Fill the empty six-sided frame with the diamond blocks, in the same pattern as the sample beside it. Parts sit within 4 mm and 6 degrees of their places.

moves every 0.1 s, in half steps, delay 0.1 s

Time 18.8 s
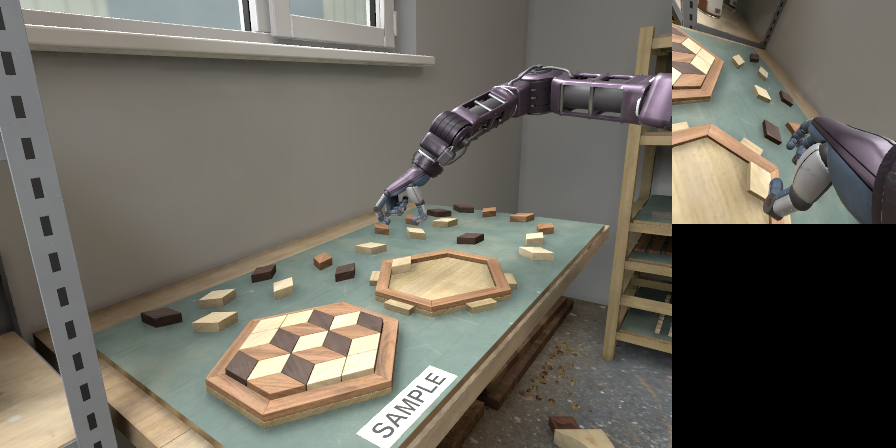C515 R528563465500599486404504526026t513512590i513566592m505536562r491533556l482533549e609503499

R493496472448530493500e488500492
R490490471439538493500e493510497
R483480470431546492500e491510496
R475472473423552490500e491510496
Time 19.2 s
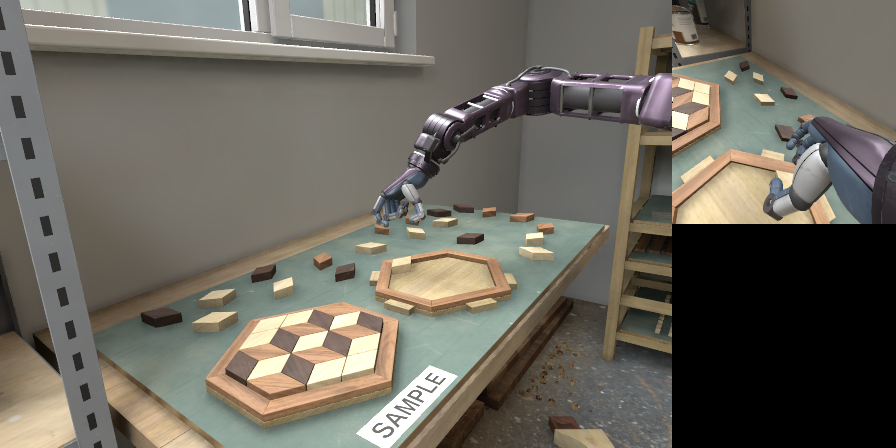C515 R525561458497587450412522543026t513512590i513566592m505536562r491533556l482533549e608503499

R465460477414558490500e487510494
R456450490408564489500e489512495
R448442506401570489500e489512495
R440434525398576487500e489512495
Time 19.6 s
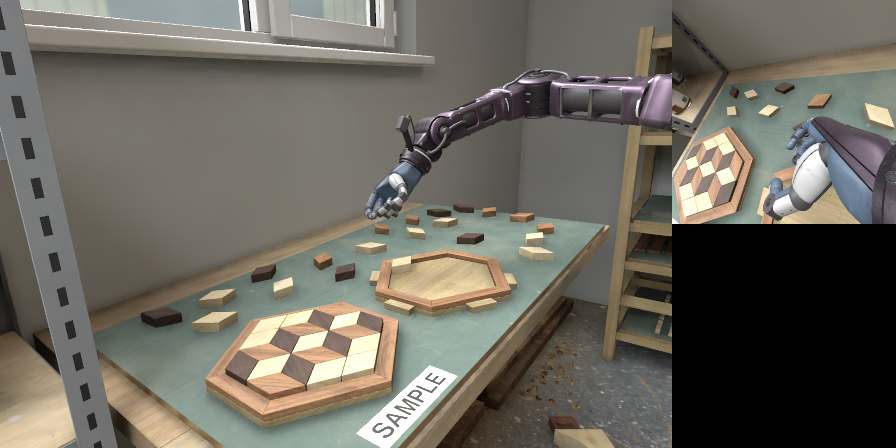C515 R516551453473544415436558551026t513512590i513566592m505536562r491533556l482533549e608505499

R436430547391580486500e489512495
R434430573386584488500e491514496
R438436599382586488500e491516496
R445446620379586489500e489514495
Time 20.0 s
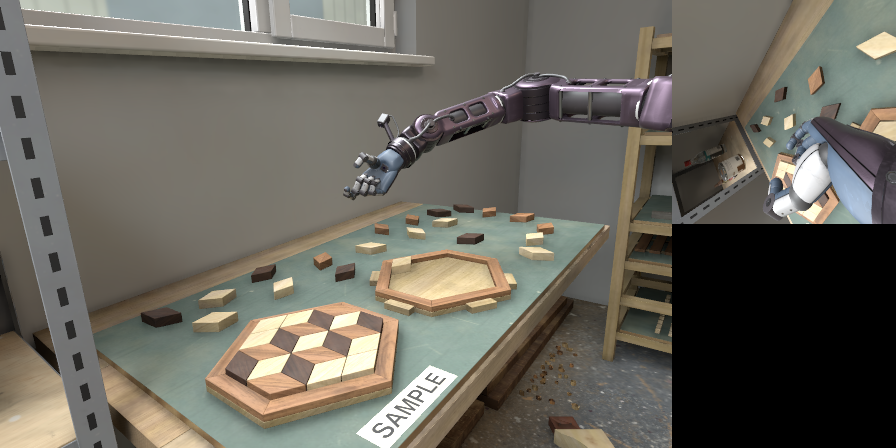C515 R501535464427485433465592518026t513512590i513566592m505536562r491533556l482533549e608507499

R459462638378586491500e487512494
R474478652379588494500
R493496660385586496500
R511510663387586500500
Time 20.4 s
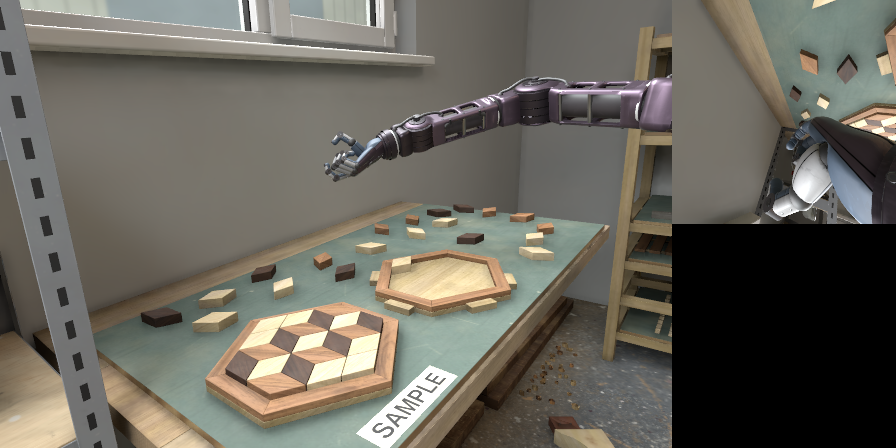C515 R492528495407465511463584460026t513512590i513566592m505536562r491533556l482533549e608508500

R528528655391586501500e497512496
R544542640397582502500
R554556623402578502500
R561562604407574505500
